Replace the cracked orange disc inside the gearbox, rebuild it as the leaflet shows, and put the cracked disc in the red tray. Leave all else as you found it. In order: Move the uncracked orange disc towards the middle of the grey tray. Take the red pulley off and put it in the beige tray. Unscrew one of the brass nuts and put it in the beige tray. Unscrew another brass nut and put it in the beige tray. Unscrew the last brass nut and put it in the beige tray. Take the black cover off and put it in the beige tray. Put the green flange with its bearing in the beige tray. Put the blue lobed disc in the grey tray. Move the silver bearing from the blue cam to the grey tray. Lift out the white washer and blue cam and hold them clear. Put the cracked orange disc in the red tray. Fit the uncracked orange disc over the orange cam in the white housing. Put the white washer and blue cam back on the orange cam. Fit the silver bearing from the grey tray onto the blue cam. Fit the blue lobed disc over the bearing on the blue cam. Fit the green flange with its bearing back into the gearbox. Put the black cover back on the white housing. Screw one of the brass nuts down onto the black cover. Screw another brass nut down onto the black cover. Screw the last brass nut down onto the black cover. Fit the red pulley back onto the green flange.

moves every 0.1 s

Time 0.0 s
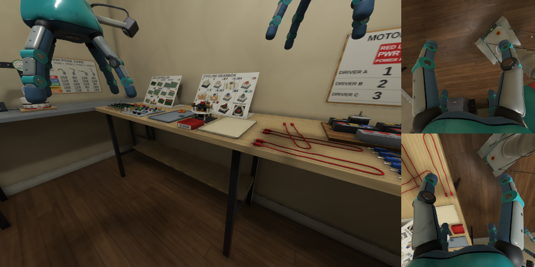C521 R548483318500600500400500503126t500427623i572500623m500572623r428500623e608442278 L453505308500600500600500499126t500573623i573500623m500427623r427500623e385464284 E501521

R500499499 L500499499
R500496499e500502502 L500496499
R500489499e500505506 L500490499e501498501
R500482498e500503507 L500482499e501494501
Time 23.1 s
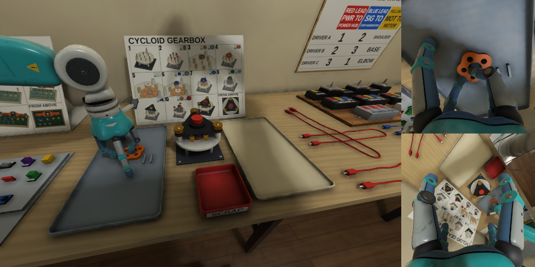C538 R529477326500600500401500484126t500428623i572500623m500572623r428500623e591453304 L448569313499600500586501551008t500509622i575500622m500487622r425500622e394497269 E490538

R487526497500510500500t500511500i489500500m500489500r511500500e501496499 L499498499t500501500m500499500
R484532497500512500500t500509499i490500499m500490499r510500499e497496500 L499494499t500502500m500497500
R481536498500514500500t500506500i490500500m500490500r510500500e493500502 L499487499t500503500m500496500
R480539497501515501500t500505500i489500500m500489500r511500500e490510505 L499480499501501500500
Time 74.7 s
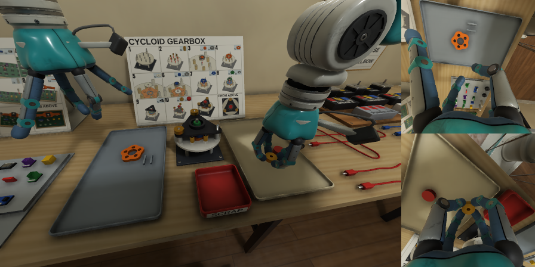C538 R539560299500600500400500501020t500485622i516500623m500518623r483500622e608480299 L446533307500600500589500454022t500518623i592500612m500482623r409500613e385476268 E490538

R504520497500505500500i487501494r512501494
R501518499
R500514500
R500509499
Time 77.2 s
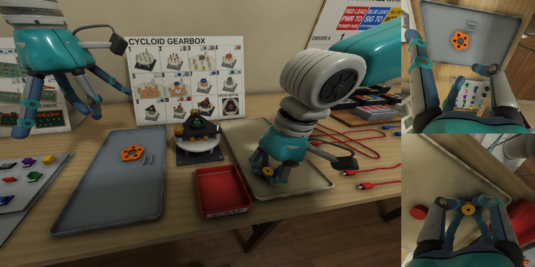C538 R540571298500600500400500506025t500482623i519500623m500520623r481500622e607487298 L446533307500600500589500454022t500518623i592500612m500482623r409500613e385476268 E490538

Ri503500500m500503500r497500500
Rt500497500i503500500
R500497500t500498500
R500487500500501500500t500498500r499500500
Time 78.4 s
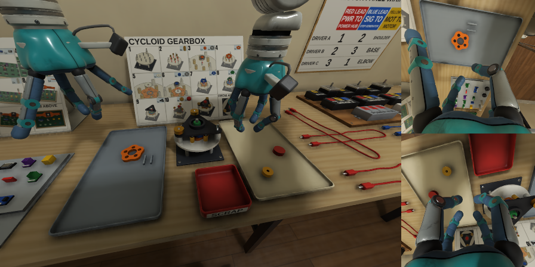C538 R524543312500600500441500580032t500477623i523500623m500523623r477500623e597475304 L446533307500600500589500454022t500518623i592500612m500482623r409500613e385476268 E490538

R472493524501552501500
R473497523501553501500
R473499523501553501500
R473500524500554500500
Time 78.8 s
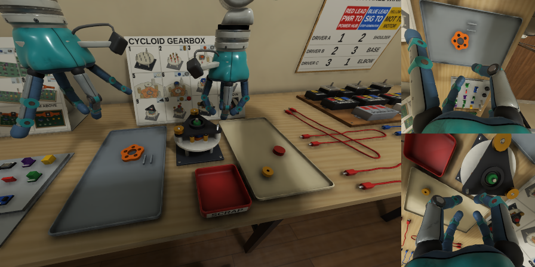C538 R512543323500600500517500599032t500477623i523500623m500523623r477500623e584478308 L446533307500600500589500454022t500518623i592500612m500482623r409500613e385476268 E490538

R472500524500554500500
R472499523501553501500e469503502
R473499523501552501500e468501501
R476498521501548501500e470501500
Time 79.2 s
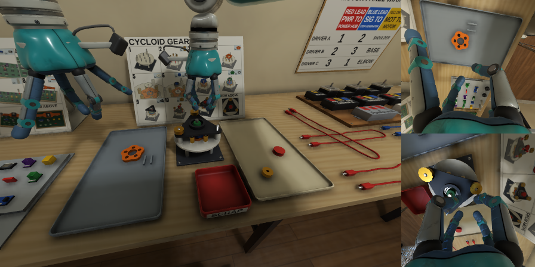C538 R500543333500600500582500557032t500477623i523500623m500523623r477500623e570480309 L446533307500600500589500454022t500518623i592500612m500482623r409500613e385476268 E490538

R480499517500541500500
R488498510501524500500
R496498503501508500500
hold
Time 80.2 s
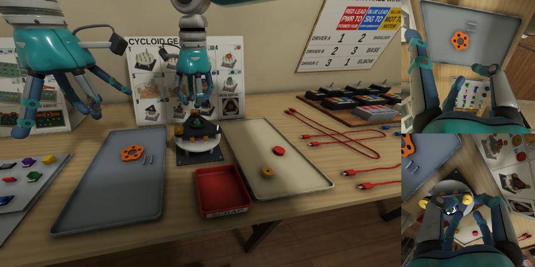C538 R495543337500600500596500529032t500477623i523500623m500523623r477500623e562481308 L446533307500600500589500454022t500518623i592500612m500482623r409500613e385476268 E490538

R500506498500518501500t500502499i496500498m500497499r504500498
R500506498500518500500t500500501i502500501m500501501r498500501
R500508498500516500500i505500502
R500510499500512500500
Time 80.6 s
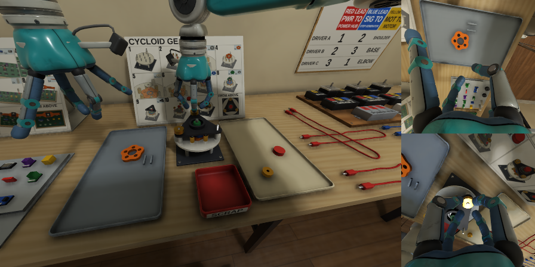C538 R495548336500600500600500499028t500479623i520500623m500520623r480500622e562484308 L446533307500600500589500454022t500518623i592500612m500482623r409500613e385476268 E490538

R500509500
R500506499
R500503499
hold
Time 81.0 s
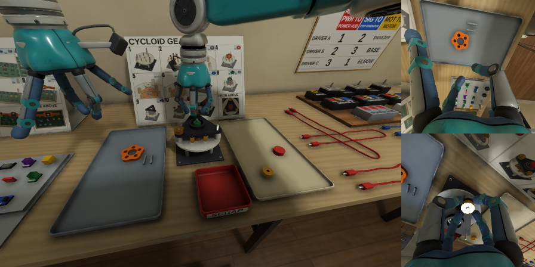C538 R495551336500600500600500494029t500479623i521500623m500521623r479500623e562486307 L446533307500600500589500454022t500518623i592500612m500482623r409500613e385476268 E490538

hold
hold
R500498499500499500500t500506500i495500500m500495500r505500500
R500498499500498500500
R500498499500497500500t500506500i495500500m500495500r505500500
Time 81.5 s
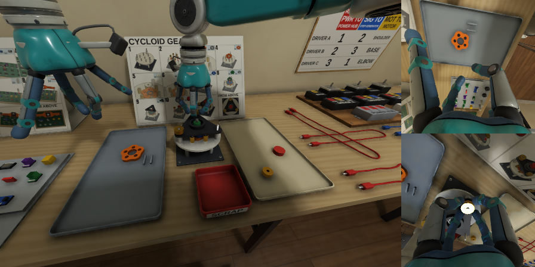C538 R495551336500600500600500496025t500481624i519500623m500520623r480500623e561486307 L446533307500600500589500454022t500518623i592500612m500482623r409500613e385476268 E490538

R501499499501493500500t500500499i495500500m500495500
R501499499501476500500t500504498i496500498m500496498r504500498
R501499499500458499500t500510495i489500494m500488494r512500494e499495501
R500499499500447499500t500515493i483500490m500483490r518500490
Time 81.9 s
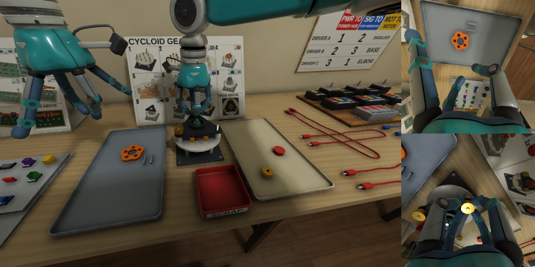C538 R495551336500600501595500531020t500483623i517500623m500517623r483500623e561485307 L446533307500600500589500454022t500518623i592500612m500482623r409500613e385476268 E490538

R500498499500443500500m500483491
R501498499500441500500t500514493i483500491m500482491r518500491
R501498499501441499500e499494501
R501498499501441499500t500515492i482500490m500482490r518500490
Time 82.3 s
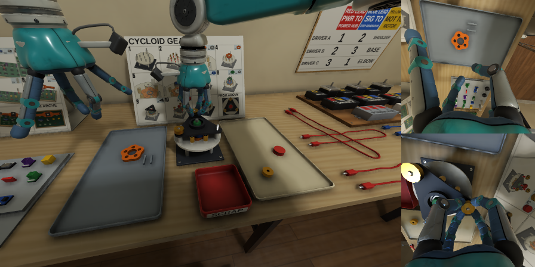C538 R495551336500600501537499593019t500484623i516500622m500516623r483500622e561484308 L446533307500600500589500454022t500518623i592500612m500482623r409500613e385476268 E490538

R501498499500441499500
R501498500500442500500
R501498500500441500500e499496501
R501498500500441499500
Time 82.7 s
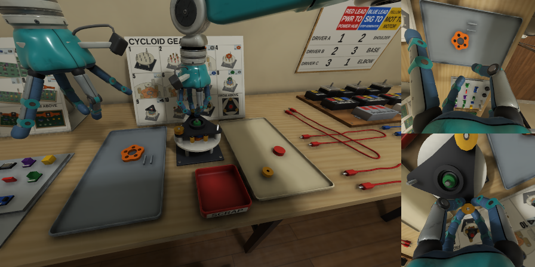C538 R495551336499600500462500592019t500484623i516500622m500516623r484500622e561483308 L446533307500600500589500454022t500518623i592500612m500482623r409500613e385476268 E490538

R501498500501441499500
R501498500501441500500
R501498500501441500500e500496501
R501498500501442499500
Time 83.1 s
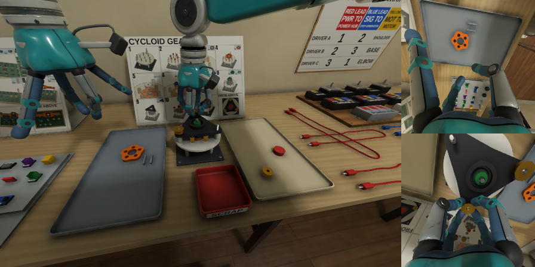C538 R495551336499600500402499517019t500484623i516500622m500516623r484500622e561482308 L446533307500600500589500454022t500518623i592500612m500482623r409500613e385476268 E490538

R501498500501441499500
R501498500500441499500
R501498500500441499500e499497500
R500498499500441500500t500514493m500480489r518499491
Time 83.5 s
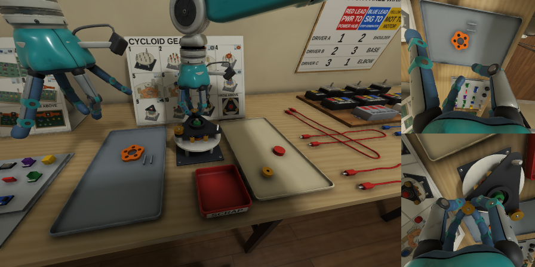C538 R495551336500600500425500434019t500484623i516500622m500517623r484500622e561481308 L446533307500600500589500454022t500518623i592500612m500482623r409500613e385476268 E490538

R500498499501442500500
R501498499501442500500
R500498499500441500500e500497500
R500498499500441499500
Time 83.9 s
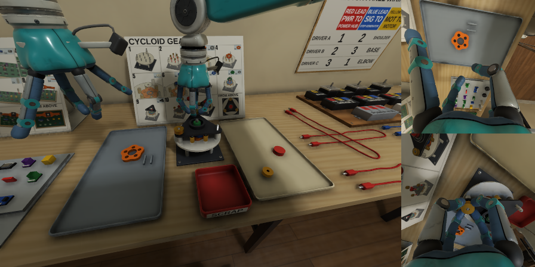C538 R495551336500600500503500400019t500484623i516500622m500516623r483500623e561481308 L446533307500600500589500454022t500518623i592500612m500482623r409500613e385476268 E490538

R500498499501441499500
R500498499501441500500e499497501
R501498499500445500500
R501498499500466500500
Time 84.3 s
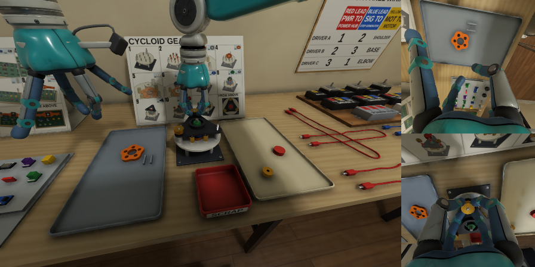C538 R495551336500600501578500437019t500484623i516500622m500516623r483500623e561479308 L446533307500600500589500454022t500518623i592500612m500482623r409500613e385476268 E490538

R501498499500488500500
hold
hold
R500498499500501500500t500511495i486499494m500486493r514499493
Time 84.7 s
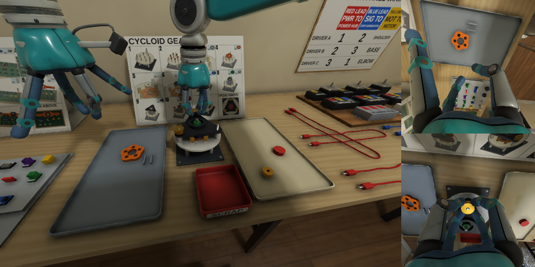C538 R495551336500600500584500446019t500484623i516500622m500516623r483500623e561480308 L446533307500600500589500454022t500518623i592500612m500482623r409500613e385476268 E490538

R500498499500506500500t500504498i495500498m500495498r505500498
R501498499500525500500t500499500i501500500m500501500r499500500
R501498499500545500500t500498500i502500500m500502500r498500500
R500499499500555500500t500497500i503500500m500503500r497500500e501500499
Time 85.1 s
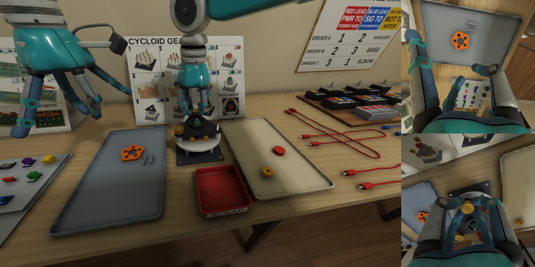C538 R495551336500600500551500414024t500481624i518500623m500518623r481500623e561480308 L446533307500600500589500454022t500518623i592500612m500482623r409500613e385476268 E490538

R500499499500558500500
R500498500500559501500
R500499499500559501500t500499500e499500501
R500498499500559500500i501500500m500501500
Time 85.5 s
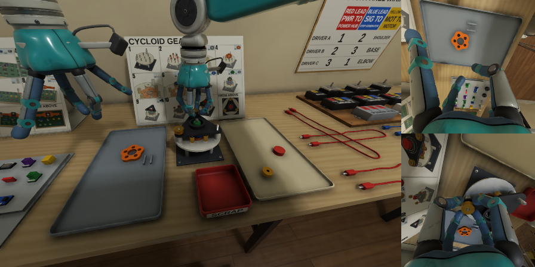C538 R495551336500600501465500406027t500479624i520500623m500520623r479500623e561480308 L446533307500600500589500454022t500518623i592500612m500482623r409500613e385476268 E490538

R500498499500559500500i501500500m500501500
R500498499500559501500i501500500
R500498499500558501500i501500500
R500499499499558500500e500500499
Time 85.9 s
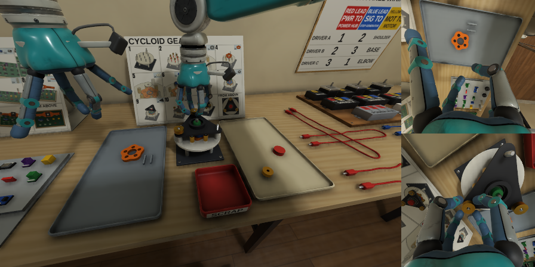C538 R495550336500600501405500468028t500479624i521500623m500521623r479500623e561481308 L446533307500600500589500454022t500518623i592500612m500482623r409500613e385476268 E490538

R500499499499559500500
R500498500500559500500
R500499499500559501500
R500499499500559501500e501501500
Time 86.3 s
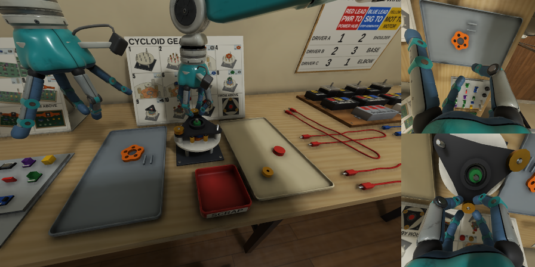C538 R495551336500600500415500553028t500479624i521500623m500521623r479500623e561482308 L446533307500600500589500454022t500518623i592500612m500482623r409500613e385476268 E490538

R500498499500559500500
R500498499500559500500
R500499499500559501500
R500499499500558501500e500502500
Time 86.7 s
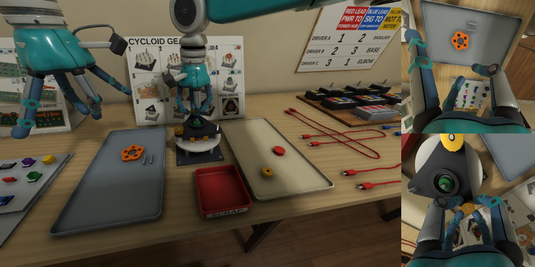C538 R495551336500600501488499599028t500479624i521500623m500521623r479500623e561483308 L446533307500600500589500454022t500518623i592500612m500482623r409500613e385476268 E490538

R500498499500559501500
R500498499500559501500
R501499499500559500500
R501499499499558500500e498501500
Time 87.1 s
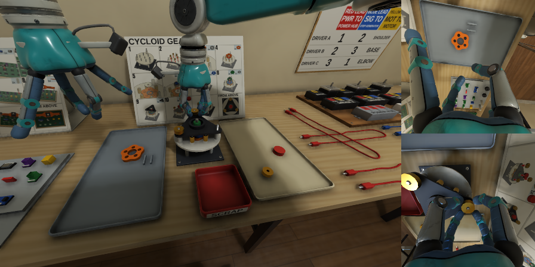C538 R495551336500600501561499579028t500479624i521500623m500521623r479500623e561484307 L446533307500600500589500454022t500518623i592500612m500482623r409500613e385476268 E490538

R500498499500558501500
R500498500500559501500
R500499499500555501500
R500498499500534500500
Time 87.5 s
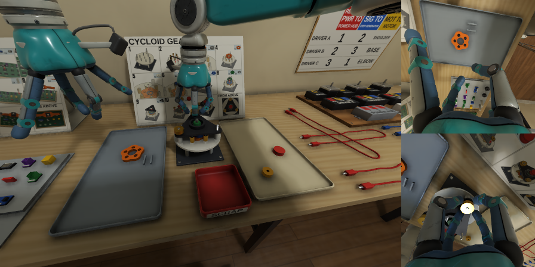C538 R495551336500600500600500499028t500479624i521500623m500521623r479500623e562486307 L446533307500600500589500454022t500518623i592500612m500482623r409500613e385476268 E490538

R500498499500512500500
hold
hold
R500499499500498500500t500505499i496500500m500496500r504500500
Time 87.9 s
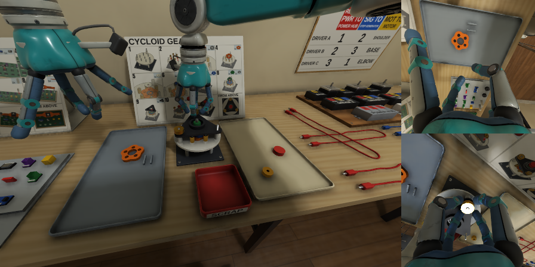C538 R495551336500600500600500494028t500479624i521500623m500521623r479500623e562486307 L446533307500600500589500454022t500518623i592500612m500482623r409500613e385476268 E490538

R500499499500493500500t500506499i495500500m500495500r505500500
R500499499500475499500t500506500m500495500r505500500e500495500
R501498499501455499500t500499500i495500500m500494500r501500500
R501498499501445500500t500503498i496500498m500495498r505500498
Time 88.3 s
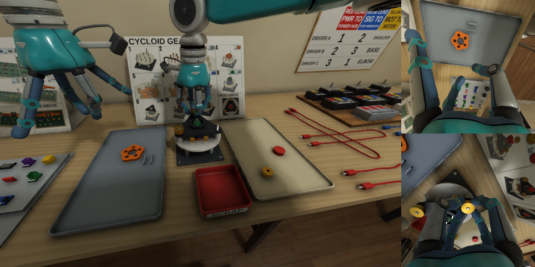C538 R495551336500600501591500541022t500482624i517500624m500517624r482500624e561485308 L446533307500600500589500454022t500518623i592500612m500482623r409500613e385476268 E490538

R501499499500442500500t500509495i489500494m500488494r513500494
R500499499500441499500t500514493i483500491m500483490r518500490e497495501
R500498499500441499500t500511495i486500493m500487493r514500493
R500498499500442500500
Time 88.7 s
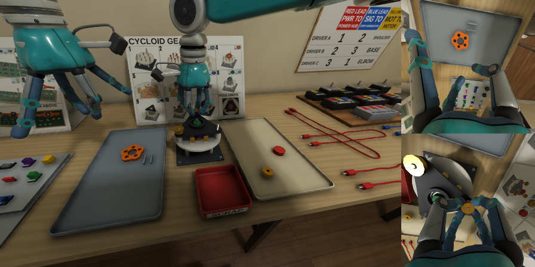C538 R495551336500600500526500597020t500483623i517500623m500516623r484500623e561483308 L446533307500600500589500454022t500518623i592500612m500482623r409500613e385476268 E490538

R501498499500441500500
R501498499501441500500t500511495m500486493e500496501
R501498499501441499500t500510496m500487494
R501498499501441499500t500511495i485499493m500485492r515499493
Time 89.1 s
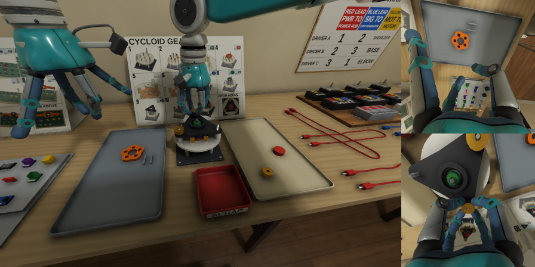C538 R495551336500600501441499581020t500483623i517500623m500516623r484500623e561482308 L446533307500600500589500454022t500518623i592500612m500482623r409500613e385476268 E490538

R501498499500442499500t500513493i483499491m500483490r517499491
R501498499500441499500t500514493i481499490m500481489r519499490e500498500
R501498499500441500500i481499490r518499490
R501498500500441500500i481499490r518499490e499495501
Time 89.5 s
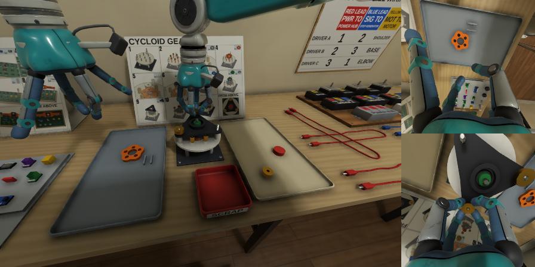C538 R495551336499600500400499506019t500484623i516500623m500516623r484500623e561482308 L446533307500600500589500454022t500518623i592500612m500482623r409500613e385476268 E490538

R501498500501441499500i482499490r519499490
R501498499501441499500
R501498500500441500500
R501498500500441500500
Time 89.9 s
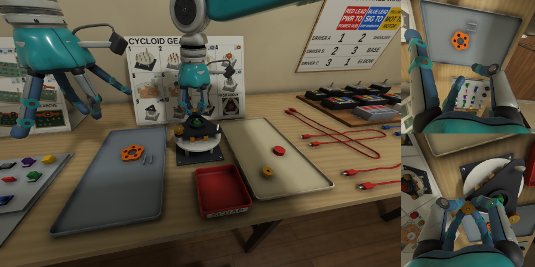C538 R495551336500600500433500426019t500484623i516500622m500516623r484500623e561481308 L446533307500600500589500454022t500518623i592500612m500482623r409500613e385476268 E490538

R501498499501441500500e499496501
R501498499501442499500
R501498500501441499500
R501498500500440500500
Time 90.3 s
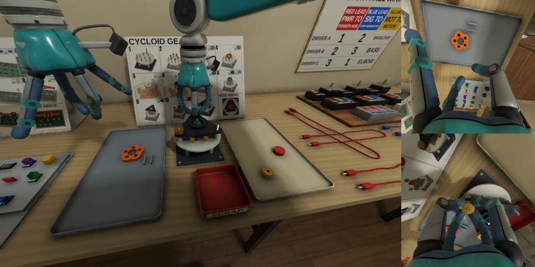C538 R495551336500600501503501400019t500484623i516500622m500516623r483500623e561480308 L446533307500600500589500454022t500518623i592500612m500482623r409500613e385476268 E490538

R501498499500441500500e501498500
R501498499501441500500
R501498499501444499500
R501498499500465499500
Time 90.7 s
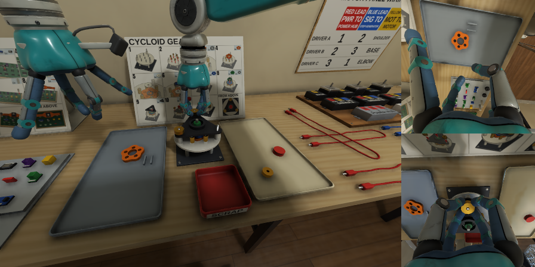C538 R495551336500600501583500443019t500483623i516500622m500516623r483500623e561480308 L446533307500600500589500454022t500518623i592500612m500482623r409500613e385476268 E490538

R500498499500488500500
Ri482499490m500482490r519499489
Ri482499490r519499489
Rt500511495i486499493m500486493r515499493
R501498499500501500500t500504498i495500498m500495498r505500498
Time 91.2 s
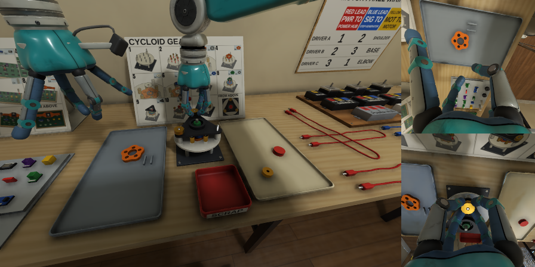C538 R495551336500600500585500447019t500483623i516500622m500516623r484500623e561480308 L446533307500600500589500454022t500518623i592500612m500482623r409500613e385476268 E490538

R501498499500506500500t500499500i501500500m500501500r499500500
R500498499500525500500t500498500i502500500m500502500r498500500
R500499499500545500500t500497500i503500500m500503500r497500500e499498500
R500499500500555500500
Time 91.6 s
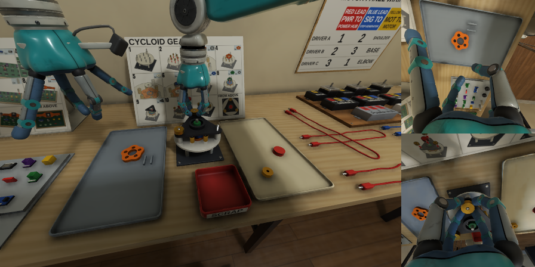C538 R495551336500600500560500420024t500480624i519500623m500518623r481500623e561480308 L446533307500600500589500454022t500518623i592500612m500482623r409500613e385476268 E490538

R500498500500558500500
R500499499500559501500
R500499499500559501500e501500500
R500498499500558501500m500501500
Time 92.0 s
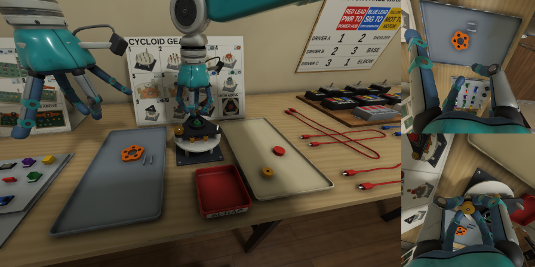C538 R495551336500600501476500403027t500479624i520500623m500520623r479500623e561480308 L446533307500600500589500454022t500518623i592500612m500482623r409500613e385476268 E490538

R500498499500558500500i501500500
R501498499499559500500
R500498499500559501500e500500500
R500499499500559501500
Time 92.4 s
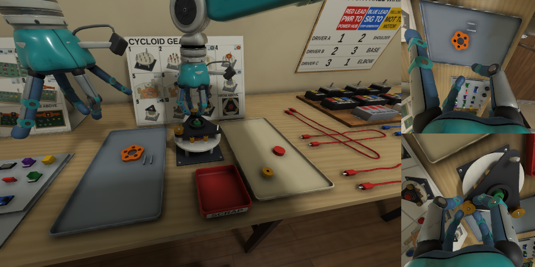C538 R495551336500600501410500457028t500479623i521500623m500521623r479500623e561481308 L446533307500600500589500454022t500518623i592500612m500482623r409500613e385476268 E490538

R500499499500559500500
R500499499499559500500
R500498499500559501500e501502500
R500498499500558501500
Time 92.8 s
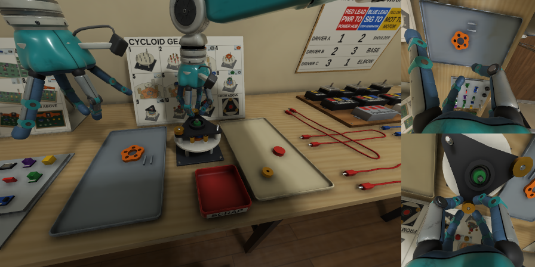C538 R495551336500600501410500544028t500479623i521500623m500521623r479500623e561482308 L446533307500600500589500454022t500518623i592500612m500482623r409500613e385476268 E490538

R500498499500558501500e501501500
R500499499500559500500
R500499499500559500500
R500499499500558501500e500501500
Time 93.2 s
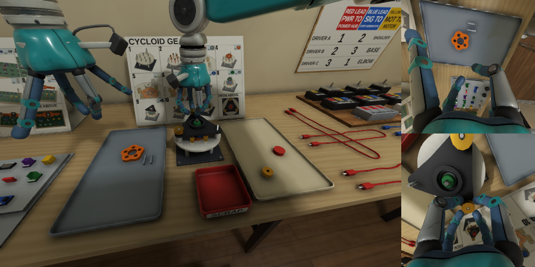C538 R495551336500600501477499597028t500479623i521500623m500521623r479500623e561483308 L446533307500600500589500454022t500518623i592500612m500482623r409500613e385476268 E490538

R500498499500558501500
R501498499500559501500
R500499499500559501500
R500499499500559501500e500501500
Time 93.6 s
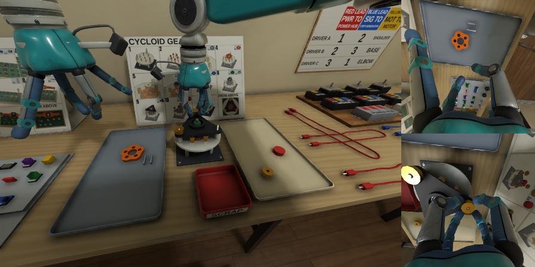C538 R495551336500600501561499579028t500479623i521500623m500521623r479500623e562484308 L446533307500600500589500454022t500518623i592500612m500482623r409500613e385476268 E490538

R500498499500559501500
R500498500499559501500
R501499499499554500500
R500498499500534500500
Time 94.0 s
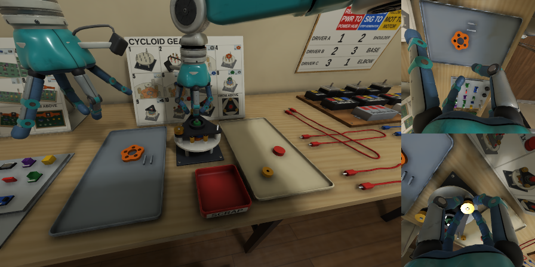C538 R495551336500600500599500515028t500479623i521500623m500521623r479500623e561485307 L446533307500600500589500454022t500518623i592500612m500482623r409500613e385476268 E490538

hold
hold
R501499499500500500500
Rt500505500i496500500m500496500r505500500
R500499499500499500500t500506500m500495500r506500500
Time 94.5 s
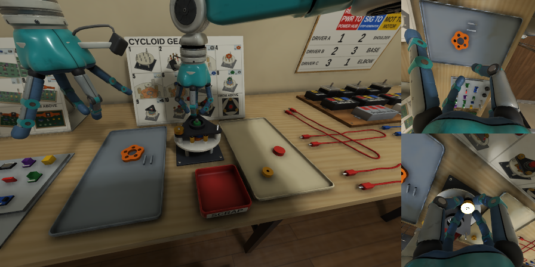C538 R495551336500600500600500494027t500480624i520500623m500520623r480500624e562486307 L446533307500600500589500454022t500518623i592500612m500482623r409500613e385476268 E490538

R500498499500493500500t500506500i495500500m500495500
R500498500501474500500t500500499i495500500m500497500r501500499e500495501
R501499500501455499500t500505497i495500497m500494497r507500496
R501499499500446499500t500511495i489500494m500487493r515500493
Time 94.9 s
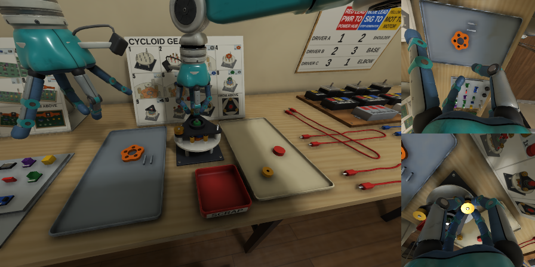C538 R495551336500600501595500531022t500482624i517500623m500517624r482500624e562484308 L446533307500600500589500454022t500518623i592500612m500482623r409500613e385476268 E490538

R500498499500443499500t500516492i483500490m500481489r522500488
R500498499500441500500t500512495i488500494m500487494r515500493e499495501
R501498499500441500500t500511495i488500494
R501498499501441500500i487500493m500486493r515500492
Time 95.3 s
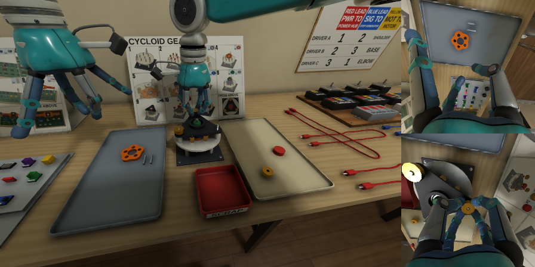C538 R495551336500600500537500593019t500484623i517500622m500516623r484500623e561483308 L446533307500600500589500454022t500518623i592500612m500482623r409500613e385476268 E490538

R501498500501441499500i488500494m500487493r514500493
R501498500500440499500
R501498499500441499500i486500494m500486493r515500493e498494501
R501498499500441500500t500513493i484500492m500484491r517500491
